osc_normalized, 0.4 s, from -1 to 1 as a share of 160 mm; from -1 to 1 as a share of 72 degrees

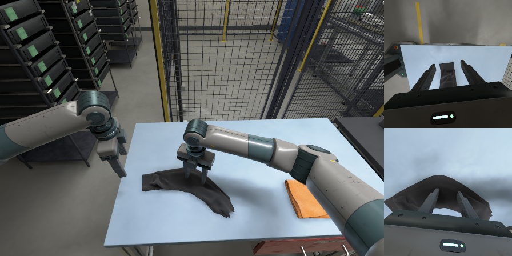R 552 -32 872, 0 0 -100, -42 -91 0, 59. L 541 229 1002, 9 0 -100, 98 17 8, 80. Base. Camera 139 -2 1544, 73 -3 -69, -4 -100 0

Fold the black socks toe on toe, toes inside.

[-0.019, 0.006, -0.016, 0.001, -0.001, -0.002, 0.60, 0.000, 0.000, 0.000, 0.000, 0.000, 0.000, -0.26, 0.000, 0.000, 0.000]
